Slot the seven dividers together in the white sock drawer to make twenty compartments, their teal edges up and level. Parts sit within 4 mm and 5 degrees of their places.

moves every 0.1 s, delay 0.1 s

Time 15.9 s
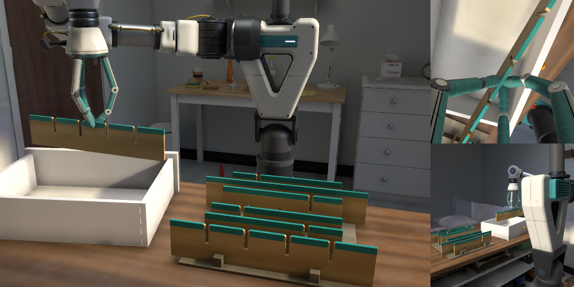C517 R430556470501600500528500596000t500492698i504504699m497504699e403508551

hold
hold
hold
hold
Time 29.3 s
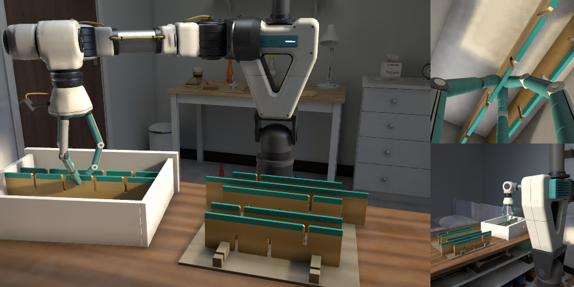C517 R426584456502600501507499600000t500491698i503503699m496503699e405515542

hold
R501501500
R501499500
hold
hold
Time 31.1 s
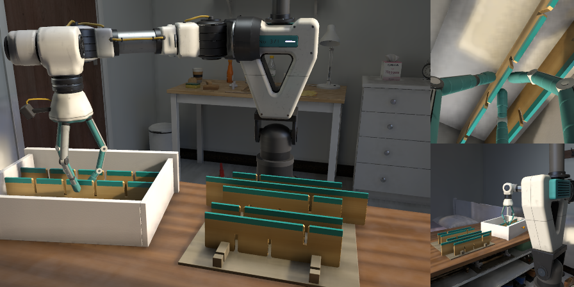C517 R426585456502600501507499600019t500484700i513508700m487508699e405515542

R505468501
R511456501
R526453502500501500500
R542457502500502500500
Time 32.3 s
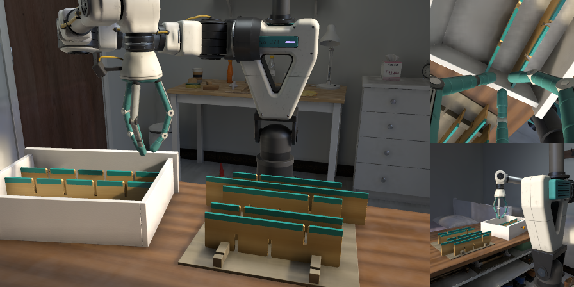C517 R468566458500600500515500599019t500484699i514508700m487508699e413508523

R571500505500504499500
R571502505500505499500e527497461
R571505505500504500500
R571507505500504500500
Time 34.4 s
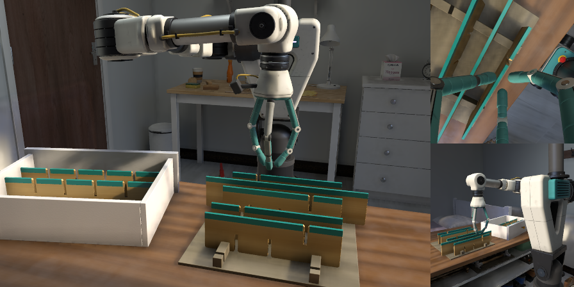C517 R530575463500600501527499596019t500484699i514508700m487508699e446509488

R501514501
R501520501499499500500
R501522501
R501519501
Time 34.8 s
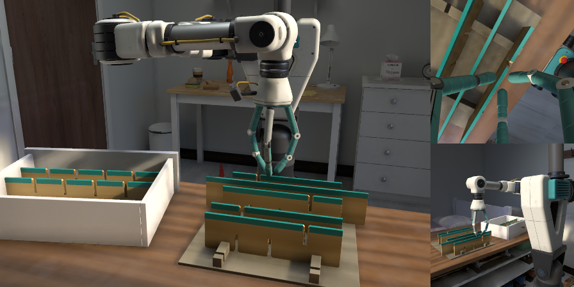C517 R530581463500600500527500596019t500484699i514508700m487508699e446512488

R501513501
R501507501
hold
hold
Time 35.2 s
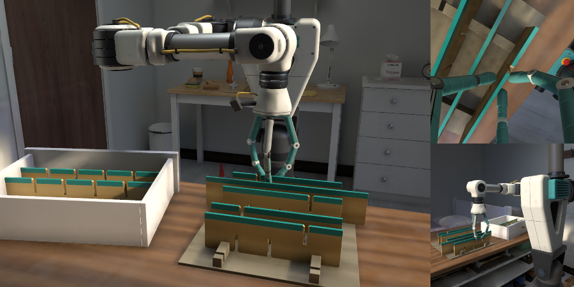C517 R530584463500600500526500596019t500484699i514508700m487508699e445514488

hold
Rt500503500i498498500m502499500
Rt500505500i496497500m504497500
Rt500505500i496497500
Rt500505500i495498500m504498500
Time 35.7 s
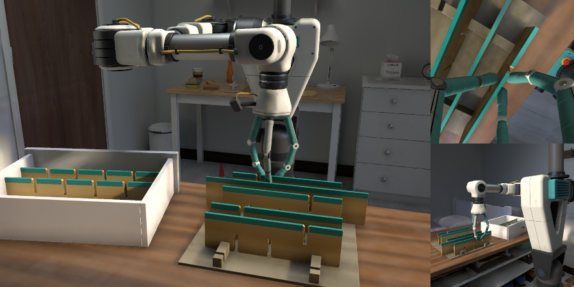C517 R530585463500600500526500596010t500488699i510506700m490506700e445514488

Rt500505500i495498500m505498500
Rt500500499i495497500m505497500
Rt500499500i495496500m499499500
Rt500503499i499498499m501498499
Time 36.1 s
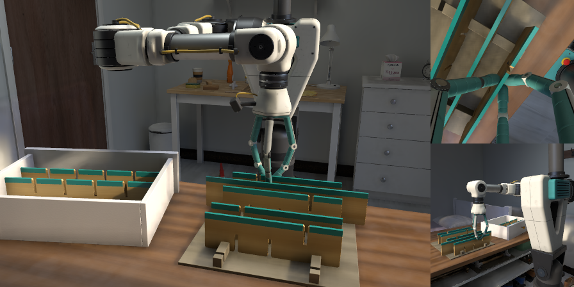C517 R530585463500600500526500596005t500488700i505504700m493504700e445514488

Rt500514495i489493494m513492494
Rt500523491i476485487m526485487
R501498501t500529487i468479480m533480481
R501491501t500527488e499493501
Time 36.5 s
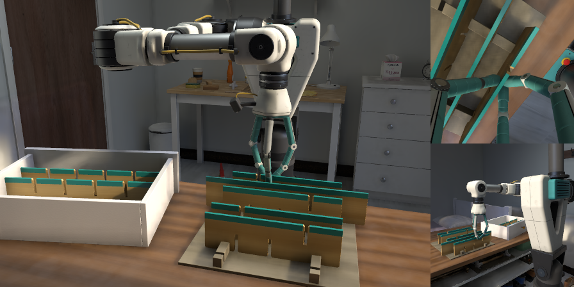C517 R530585463500600500526500596000t500492699i504504699m496504699e445514488

R501481501i469480481
R501464500
R501450500
R498437500
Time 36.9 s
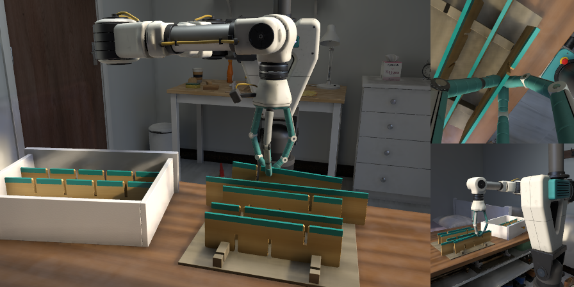C517 R530575463500600500526500596000t500492698i503504699m496504699e445509488

R492433500500499500500
R475438499500494500500
R458448498500488500500
R442464496500482500500e459483536
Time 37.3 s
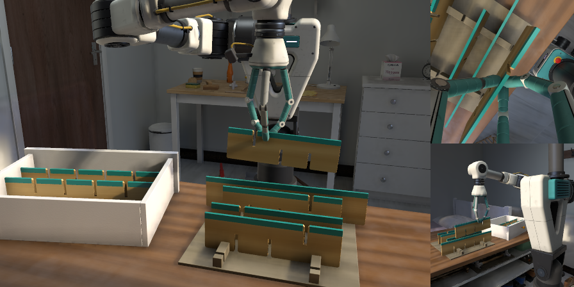C517 R523556462500600500521500598000t500492698i503504699m496504699e442500492

R433477495500477499500e454488543
R429488494500475499500e454494546
R427494494500474500500e457504545
R427497494500474500500
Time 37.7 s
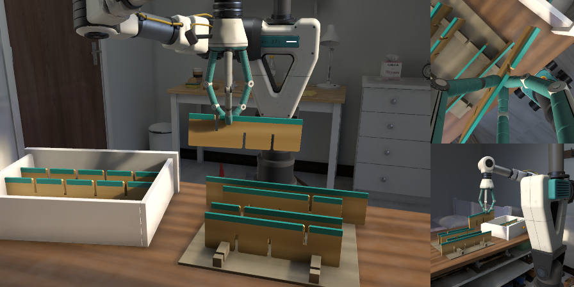C517 R501550460502600500495500600000t500492698i503504699m496504699e427497506

R428499494500474500500
R428499494501474500500
R428499494501474500500
R427499494500474500500
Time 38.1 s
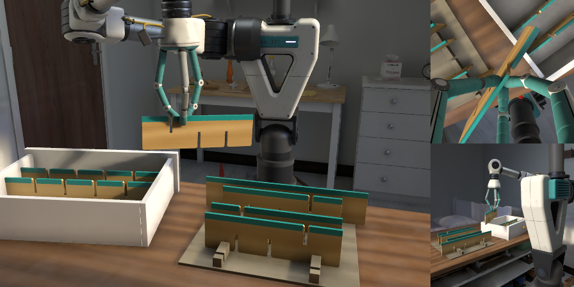C517 R477550457503600501467500594000t500492698i503504699m496504699e416501519

R427499494500474500500
R427499494500474500500
R428498494500474500500
R428498494500474500500e490503521
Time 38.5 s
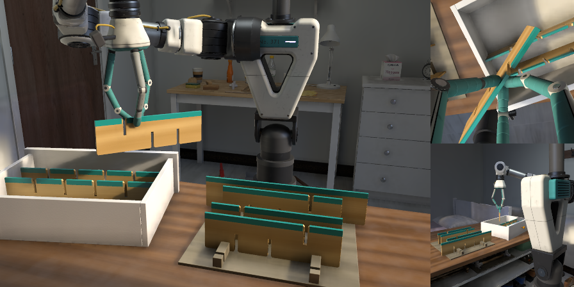C517 R452550455503600502441500581000t500492698i503504699m496504699e411504528

R428498494500474500500e492501518
R427498494501474500500e495498513
R427499494501474500500
R428499494501474500500
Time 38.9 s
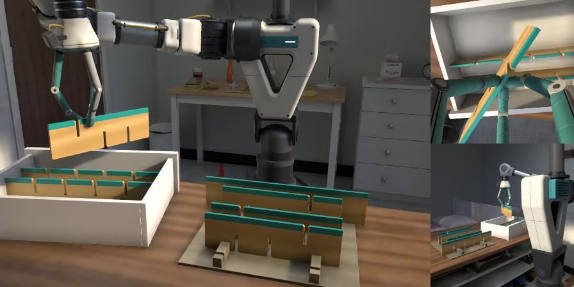C517 R428550452504600504420501560000t500492698i503504699m496504699e409503533

R429501494500475501500
R432504495500477501500
R438508495500480501500
R455513497500486501500
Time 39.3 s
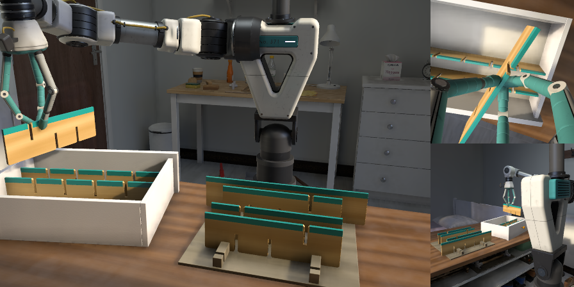C517 R405551450503600505407501538000t500492698i503504699m496504699e409503532

R472515498500492501500
R488512500
hold
hold
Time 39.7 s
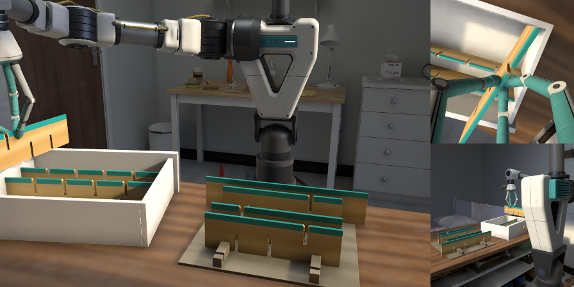C517 R397556449502600505405500531000t500492698i503504699m496504699e409504532

hold
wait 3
R502497501
hold
hold
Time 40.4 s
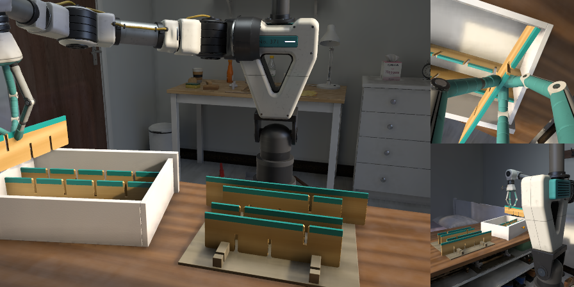C517 R397556449502600505405500531000t500492698i503504699m496504699e409504532

hold
hold
R502505500
R503512500
R503520499501500500500
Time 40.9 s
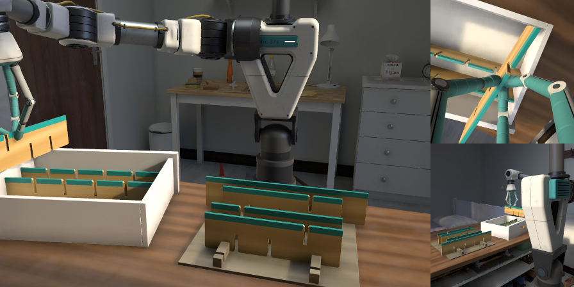C517 R398557449502600505405500531000t500492698i503504699m496504699e409505532

R502523499501499500500
R503520499501494500500
R505515500500489500500
R507508500499484500500
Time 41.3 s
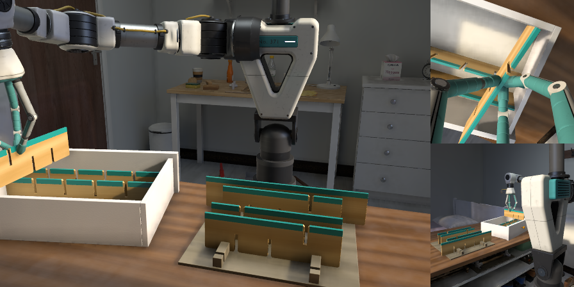C517 R398564449502600507404500526000t500492698i503504699m496504699e409507531

R507504500499482500500
R506501500500485500500
R505501500500489500500
R504505500
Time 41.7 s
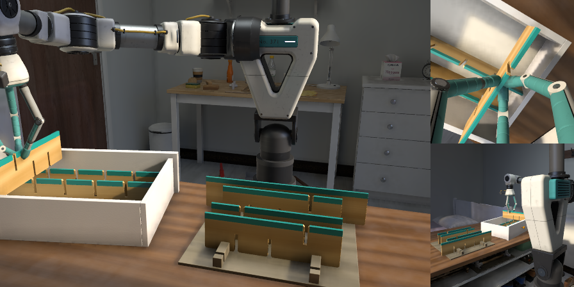C517 R400566448500600506400500509000t500492698i503504699m496504699e409508532

R503510501
R501517501
R501523501
R501528501
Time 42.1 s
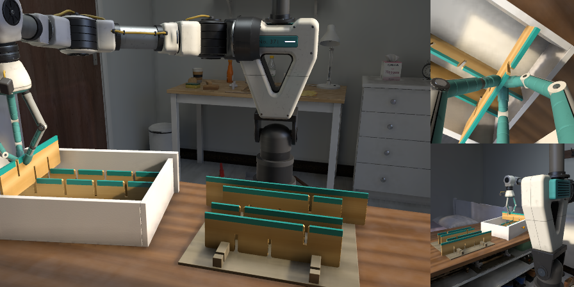C517 R400571448500600506400500507000t500492698i503504699m496504699e408510532

R501530501
R501528501
R501525501
R502519501
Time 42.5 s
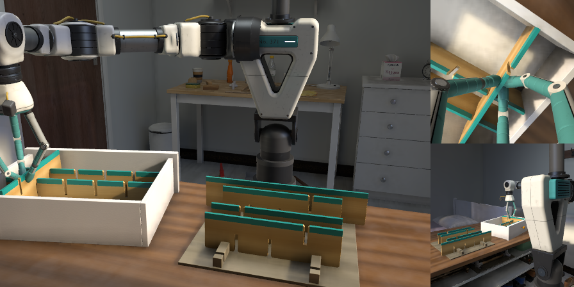C517 R400582448500600506400500507000t500492698i503504699m496504699e408514533

R502513501
R502507501
hold
hold
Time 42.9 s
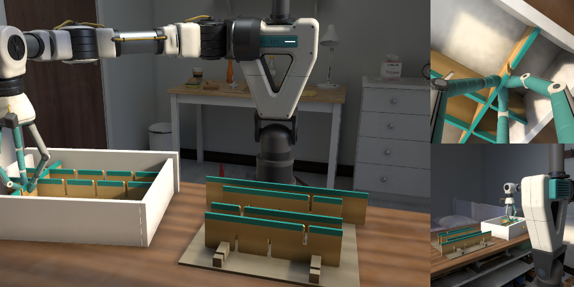C517 R400585448500600506400500507000t500492698i503504699m496504699e408515533

hold
Rt500514495i484490492m516490492
Rt500499500i500500501m500500501
Ri501500500m499500500
Rt500499500i501500500m499500500
Rt500499500i501500499m499500499
Rt500498499i502501499m498501499
Rt500494500i507503500m493503500
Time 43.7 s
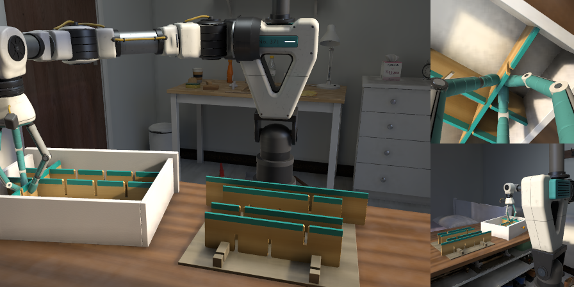C517 R400585448500600506400500507006t500489699i506506699m494506699e408515533

Rt500494500i508503500m493503500
Rt500497501i506502501m495502501
Rt500500501
R501494501
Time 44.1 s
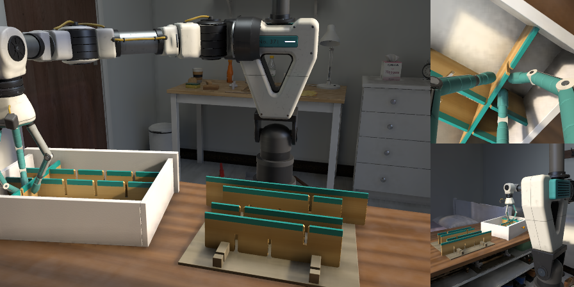C517 R400585448500600506400500507019t500483699i514509699m487509699e408515533

R501487501i500499500m500499500
R503474500
R508460500e502484494
R520453499500504500500
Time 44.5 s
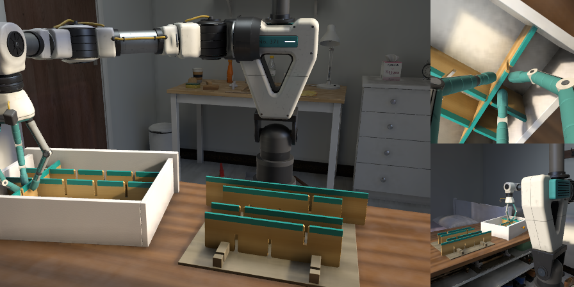C517 R400581448500600506400500507019t500484700i514508700m486508700e408513533

R536454498500509500500
R551465497500516501500
R560478496500521501500
R565488496500523500500
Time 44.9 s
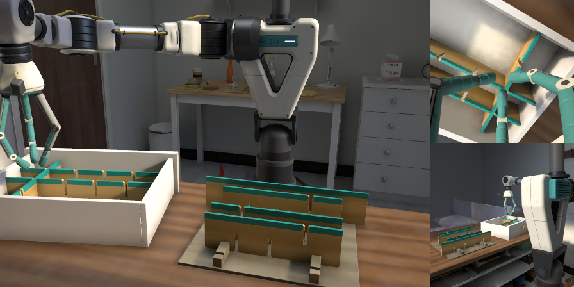C517 R411567447501600506402500518019t500484700i514508700m486508700e409508531

R566494496499524500500
R566497496499525500500
R566499496499525500500e507500485
R567499495499525500500
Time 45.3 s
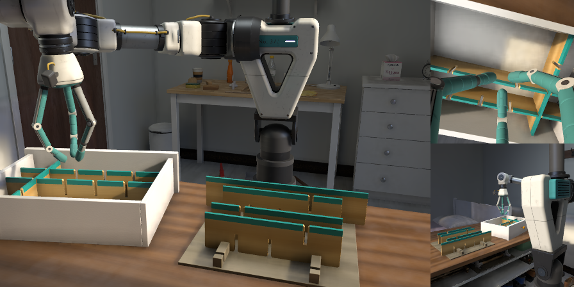C517 R432565446501600505410499544019t500484700i514508700m486508700e411509527

R566499495499525500500
R566499496499525500500
R566499496499526500500
R566499496499526500500
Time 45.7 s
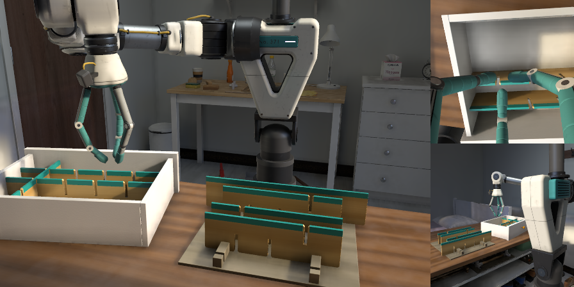C517 R454565444502600503426499567019t500484700i514508700m486508700e415508520

R567498496500525500500
R566498496500525500500
R566498496500525500500e523496470
R566499496499525500500
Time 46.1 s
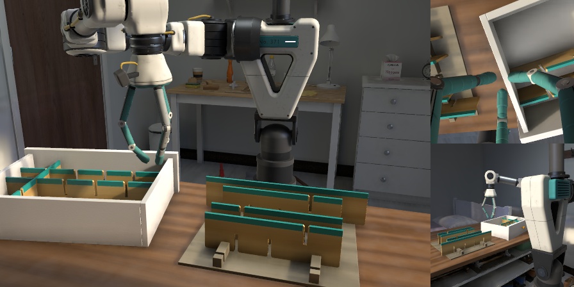C517 R475565442502600502448499585019t500484700i514508700m486508700e422508509

R566499496499525500500
R567500495499525501500
R566501495500525501500
R566503495500525501500
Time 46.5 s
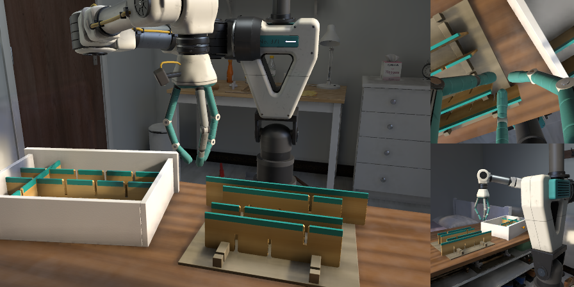C517 R496566441502600501473500596019t500484700i514508700m486508700e433506498

R566506496500525500500
R565509496499526500500
R565512496499526500500
R563514496500524501500
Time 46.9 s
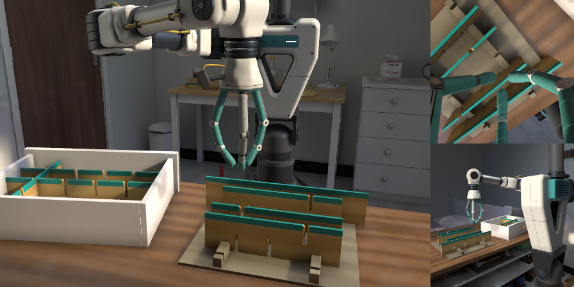C517 R517568439501600500502500600019t500484700i514508700m486508700e447507488

R561517496500521501500
R554516496500516501500
R542513497500510500500
R528508499
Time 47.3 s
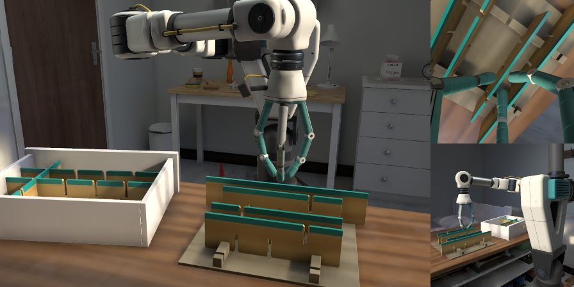C517 R536573438499600501524500597019t500484700i514508700m486508700e461508480

hold
hold
hold
hold
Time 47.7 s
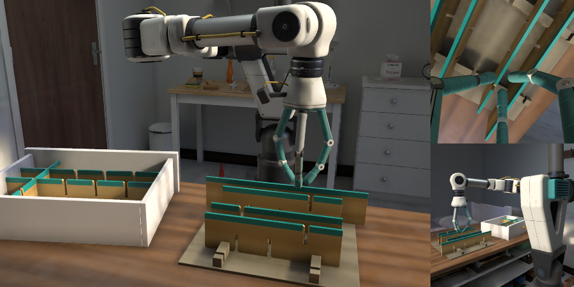C517 R541575438500600501527499596019t500484700i514508700m486508700e463509480

hold
hold
R501499500
R500500500
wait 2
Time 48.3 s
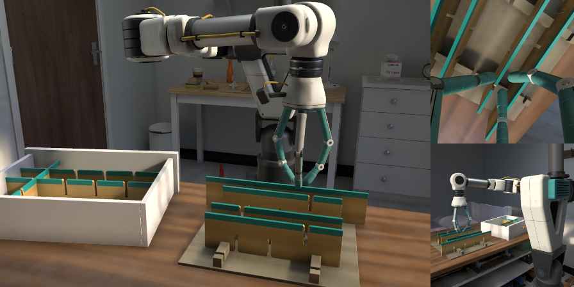C517 R541575437500600501527499596019t500484700i514508700m486508700e463509480

R501499501
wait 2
R502504501499500500500
R502510502
R502517502
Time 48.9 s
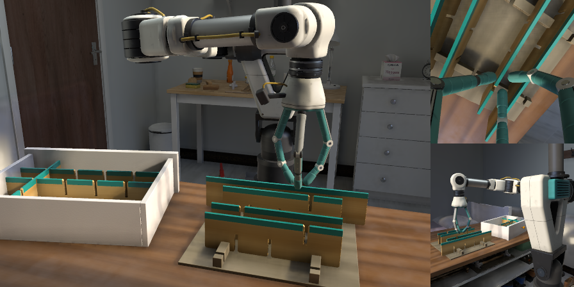C517 R541577438500600500527500596019t500484700i514508700m486508700e463510480

R502521502
R502520501
R502516501
R502509501
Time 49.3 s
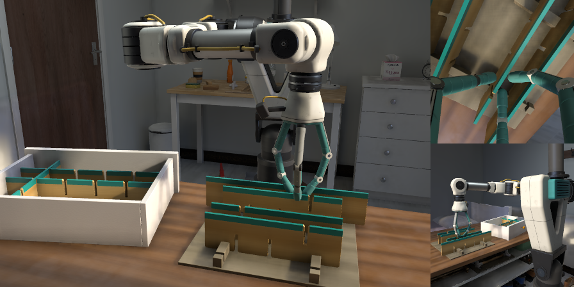C517 R541583438500600500527500596019t500484700i514508700m486508700e463513480

hold
R501501501
hold
hold
hold
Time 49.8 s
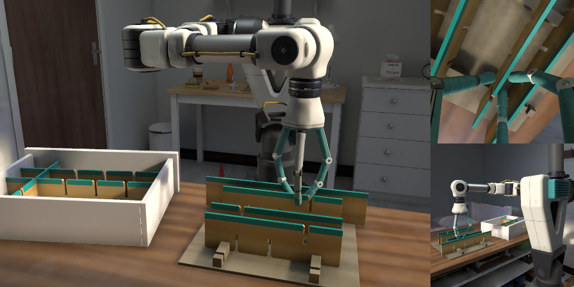C517 R541584438500600500527500596019t500484700i514508700m486508700e463514480

Rt500505500i495497500m505497500
hold
Rt500505500i495497500m505497500
Rt500505500i495497500m505497500
Rt500501500i495497500m505497500
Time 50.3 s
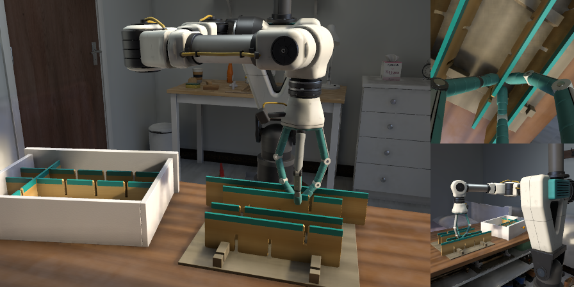C517 R541584438500600500527500596008t500489700i509505700m491505700e463514480

Ri495497500m500499500
Rt500508497i494495497m506495497
Rt500519493i483489491m518489491
Rt500527488i471482482m531482482
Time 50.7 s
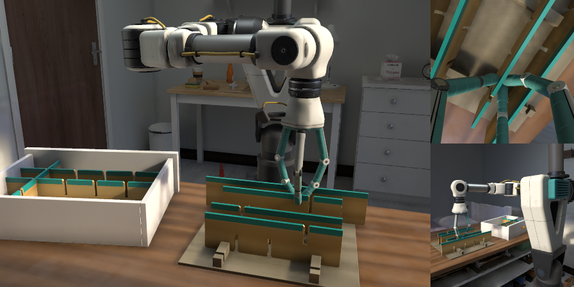C517 R541584438500600500527500596003t500490700i505504700m494504700e463514480

Rt500528487i469480481m532480481
R501494501t500527488
R501487501
R501472501
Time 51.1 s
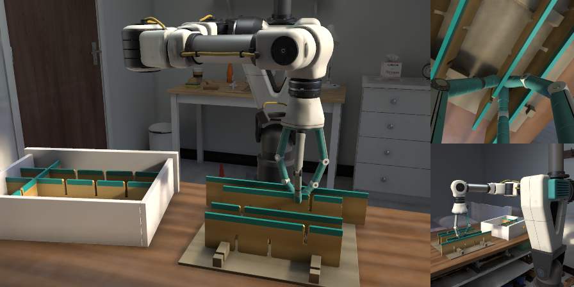C517 R541584438500600500527500596000t500492699i503504699m496504699e463513480

R501456501
R500442501
R496433501
R484434502500504501500
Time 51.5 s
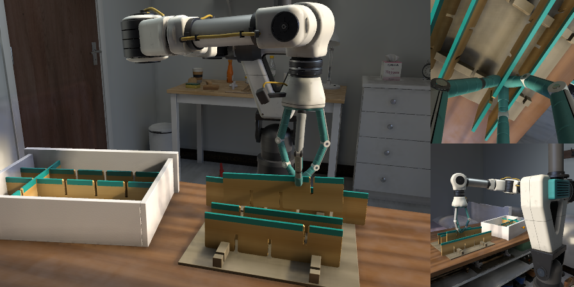C517 R541570438500600500527500596000t500492699i503504699m496504699e463505480

R466443504500509501500
R449457505500514501500
R436472507501518501500e454487526
R430483507501520501500
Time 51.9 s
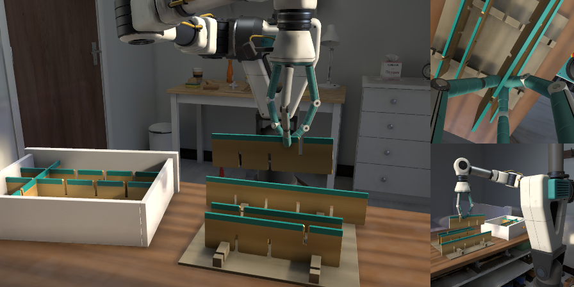C517 R530552439500600499536501593000t500492699i503504699m496504699e453497485

R428491507501521501500e450491534
R427496507501521501500e452489537
R427498507501521501500
R428499508501521501500
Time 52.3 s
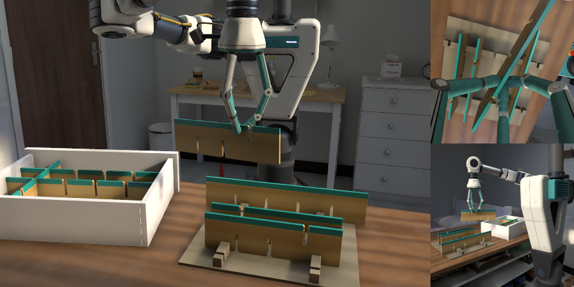C517 R506550440499600501557500582000t500492699i503504699m496504699e437494497

R428499508501521501500
R427499507501521502500
R427498507501522502500
R427498507501522502500
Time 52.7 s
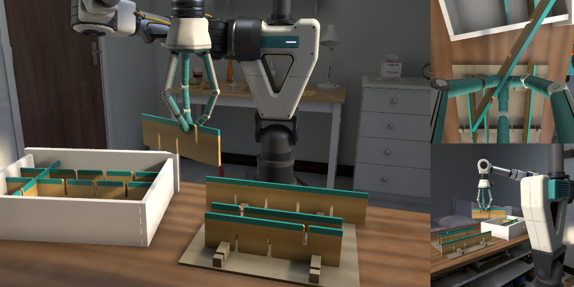C517 R481550442499600502575500566000t500492699i503504699m496504699e425495509

R427498507500522501500
R427499507500521501500e476504534
R427499507501521501500e479504533
R427499508501521501500e483501528
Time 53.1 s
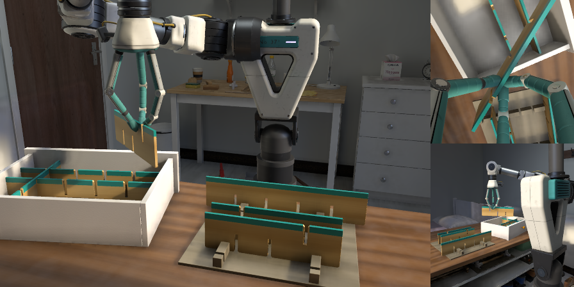C517 R457550444499600503589500546000t500492699i503504699m496504699e416497520

R427499507501521501500
R429502507501520501500
R433506507501518501500
R445512506501514501500
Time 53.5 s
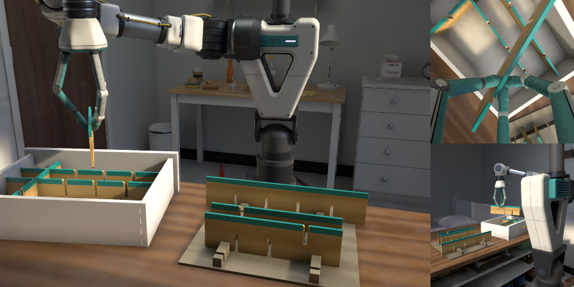C517 R433550446499600504597500524000t500492699i503504699m496504699e412498528

R463515505500509501500
R481514503
hold
R500503501
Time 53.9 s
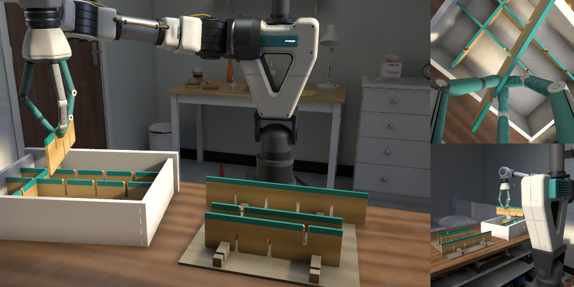C517 R420555447500600505599500514000t500492699i503504699m496504699e410500531

R501500501500500501500
R501499501
hold
R502499500
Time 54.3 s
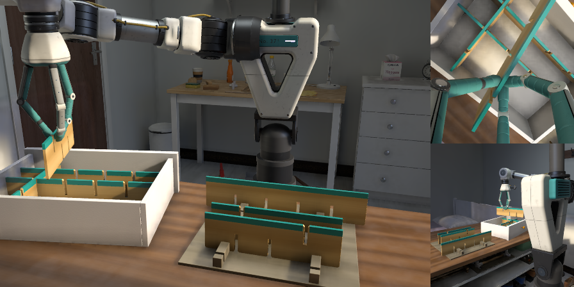C517 R420556447499600505599501514000t500492699i503504699m496504699e410500531

R502504500
R501511500501500499500
R501519500
R500523500501501499500
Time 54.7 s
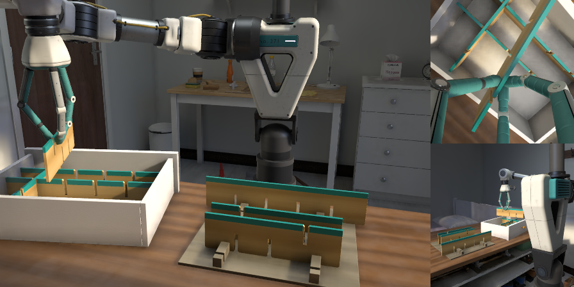C517 R420559447499600505599500514000t500492699i503504699m496504699e410502531

R500520500500505500500
R498515501500510500500
R497508501500515500500
R496504501500517500500
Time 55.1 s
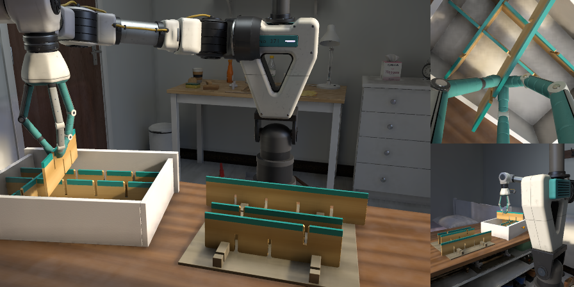C517 R419565447500600506600500505000t500492699i503504699m496504699e409504531

R497502501500514500500
R498502501500510500500
R500505501
R501509500
